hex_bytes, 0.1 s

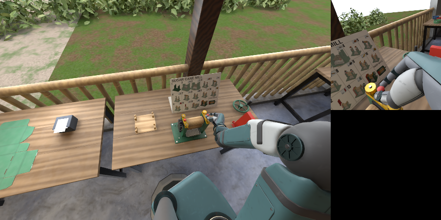R 279 637 367, -39 66 64, 85 0 52, 3, tips 15 34 124, 16 59 126, 6 45 62. Base. Head 60 57. Camera 1628, 0 84 54, 100 0 0

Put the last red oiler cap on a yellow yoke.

800806813800800800FFF800800800800800800800800800800800800800800
